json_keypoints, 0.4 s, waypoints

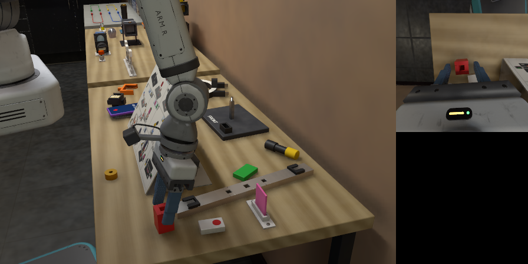R 266 -403 763, -26 4 -96, 15 99 0, 56. Base. Camera 31 -961 1220, 44 78 -44, 87 -50 -2
{"arm": {"points": [296.8, -407.1, 878.4, 259.8, -440.2, 762.8, 271.4, -365.5, 762.4]}, "base": [0.0, 0.0, 0.000]}

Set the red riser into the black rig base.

{"arm": {"points": [296.2, -407.4, 870.0, 259.3, -440.6, 754.3, 271.0, -365.8, 753.9]}}
